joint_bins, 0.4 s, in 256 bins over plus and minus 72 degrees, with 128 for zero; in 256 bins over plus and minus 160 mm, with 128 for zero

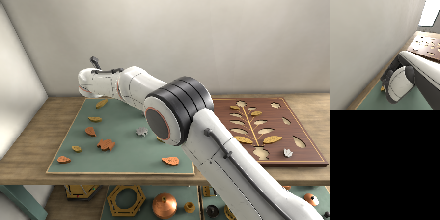R joints -55 57 56 -76 78 127, 678 554 46, 50 29 -82, 51 -86 0, 0, tips 29 62 114, 25 67 176, 9 62 106, -14 57 94, -32 55 85. Torso joints 377. Base. Camera -35 213 605, 74 19 -65, 22 -97 -4

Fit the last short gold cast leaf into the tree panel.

128 130 128 127 126 132 0 128 128 128 128 128 128 128 128 128 128 128 128 128 128 128 128 128 128 128
